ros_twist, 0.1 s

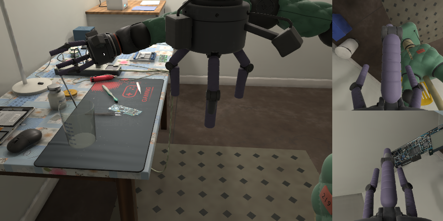R 903 -195 270, 85 49 -19, -17 -10 -98, 52. L 520 121 331, 0 0 -100, 0 -100 0, 102. Camera 551 480 528, 7 -86 -50, -100 -8 0

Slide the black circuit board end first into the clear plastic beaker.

right_twist: {linear: {x: 0.003, y: 0.000, z: -0.175}, angular: {x: 0.00, y: 0.00, z: 0.00}}
right_gripper: {position: 0.042}
left_twist: {linear: {x: 0.000, y: 0.000, z: 0.000}, angular: {x: 0.00, y: 0.00, z: 0.00}}
left_gripper: {position: 0.102}
